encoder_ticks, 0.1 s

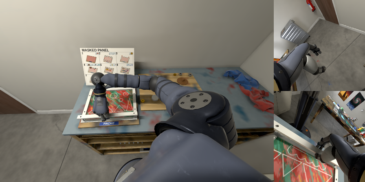R joints 50 36 -58 93 96 -96 -86, 428 -135 951, 0 -1 -100, -73 68 0, 18, tips 14 29 124, 23 62 125, 6 62 125, -10 43 56, -22 41 51. L joints 99 69 -84 104 67 -90 64, 542 404 1183, -7 -3 -100, -85 -52 8, 52, tips 15 -13 124, 24 -80 125, 6 -80 125, -10 -40 66, -21 -40 59. Torso joints 788. Base. Head -46 49. Camera 105 -54 1497, 46 -47 -75, -72 -70 0
2618,2459,1391,3112,3140,952,1066,18,14,29,124,23,62,125,6,62,125,-10,43,56,-22,41,51,3173,2838,1097,3234,2807,1024,2771,52,15,-13,124,24,-80,125,6,-80,125,-10,-40,66,-21,-40,59,788,0,0,2048,1525,2605

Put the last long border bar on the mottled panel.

2610,2455,1387,3104,3131,960,1055,3,16,39,122,23,56,123,6,57,123,-10,44,55,-21,41,51,3173,2839,1097,3234,2807,1025,2771,52,15,-13,124,24,-81,125,6,-80,125,-10,-40,65,-21,-40,59,788,0,0,2048,1526,2605
